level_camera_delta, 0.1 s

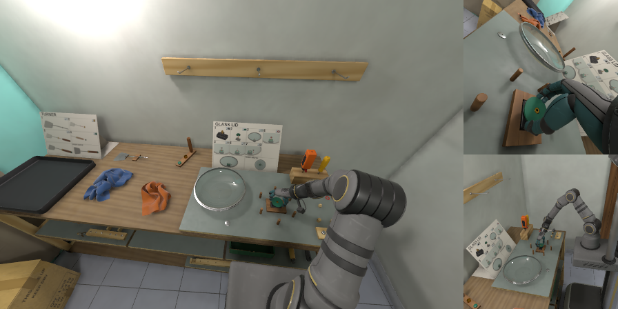R 226 682 413, -2 100 2, -81 -3 59, 47, tips 12 10 105, 20 69 106, 5 70 105. Base. Camera 748, 0 67 75, 100 0 0

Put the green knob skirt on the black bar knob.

R500506500500500500485t501511499i499497500m500493499
